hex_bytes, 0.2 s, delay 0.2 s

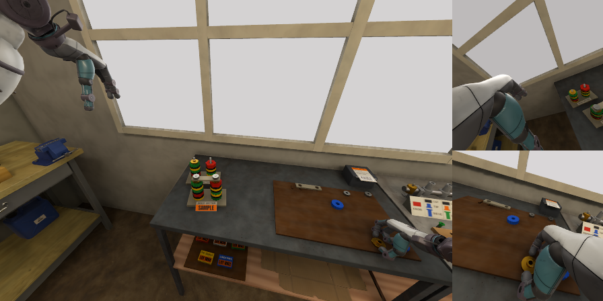R 598 649 363, -27 96 10, 35 0 94, 26, tips 24 26 133, 25 90 135, 9 54 93. L -399 131 540, 0 100 0, 7 0 -100, 119, tips 22 14 152, 30 -130 154, 6 -130 154. Base. Camera 661, 0 52 86, 100 0 0

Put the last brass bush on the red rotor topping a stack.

800800800800800800DBF8008008008107CE800800800800800800800800800800000800800800800800800800800800800800800
